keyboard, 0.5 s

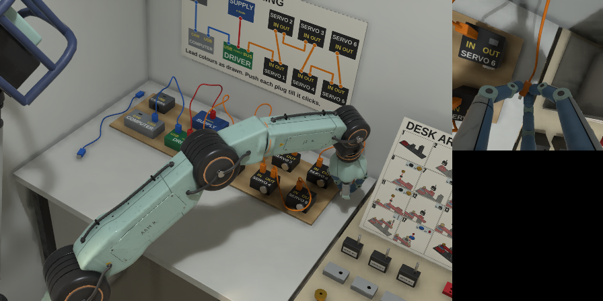R 370 1092 1179, 18 96 20, 73 1 -69, 9, tips 0 -17 146, 7 7 144, -8 7 144. Base. Camera 1152, 3 64 77, 100 -5 0

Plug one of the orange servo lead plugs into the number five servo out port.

> a54 r32 s74 q18 x9 thumb 0 3 -2 index -1 -1 -1 middle 3 -1 -2
